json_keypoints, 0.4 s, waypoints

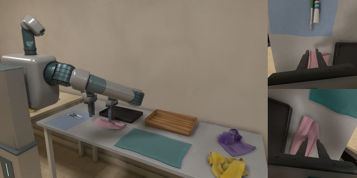R 509 -225 862, -11 1 -99, -98 -14 11, 38. L 505 -32 867, 1 -1 -100, 99 15 1, 30. Base. Camera -642 -1046 1532, 85 45 -28, 47 -88 1
{"right": {"points": [522.7, -225.7, 981.6, 537.7, -221.0, 859.2, 480.9, -228.9, 865.6]}, "left": {"points": [503.9, -30.7, 987.0, 529.7, -27.9, 867.3, 480.7, -35.2, 866.8]}, "base": [0.0, 0.0, 0.000]}

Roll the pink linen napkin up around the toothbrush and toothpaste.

{"right": {"points": [495.1, -234.4, 983.3, 516.9, -228.6, 861.9, 460.3, -239.8, 865.0]}, "left": {"points": [499.1, -52.9, 983.1, 523.7, -47.7, 863.1, 475.1, -57.5, 863.0]}, "base": [-0.1, -0.1, 0.000]}
